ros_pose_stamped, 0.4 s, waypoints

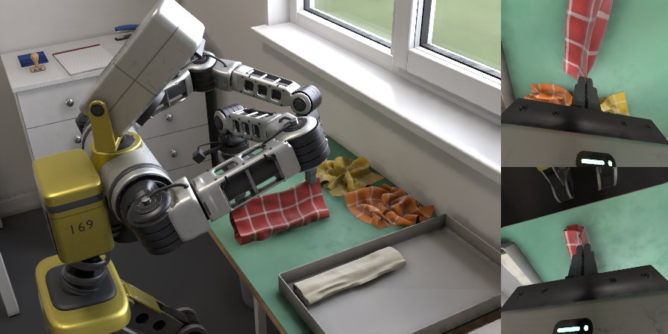R 311 20 90, 0 -11 -99, 1 99 -11, 2. L 507 19 91, 0 -11 -99, 1 99 -11, 2. Base. Camera -151 -1078 875, 35 79 -50, 90 -44 -5
right_pose: {position: {x: 0.3111, y: 0.0195, z: 0.0899}, orientation: {x: -0.007, y: -0.998, z: 0.057, w: 0.000}}
right_gripper: {position: 0.0022}
left_pose: {position: {x: 0.5069, y: 0.0186, z: 0.0912}, orientation: {x: 0.003, y: 0.999, z: -0.054, w: 0.002}}
left_gripper: {position: 0.0023}
base: {forward: 0.0000, left: 0.0000, turn_left: 0.000}

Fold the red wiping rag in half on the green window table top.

right_pose: {position: {x: 0.3115, y: 0.0439, z: 0.0693}, orientation: {x: -0.007, y: -0.994, z: 0.106, w: -0.001}}
right_gripper: {position: 0.0000}
left_pose: {position: {x: 0.5067, y: 0.0427, z: 0.0704}, orientation: {x: 0.003, y: 0.994, z: -0.107, w: 0.000}}
left_gripper: {position: 0.0000}
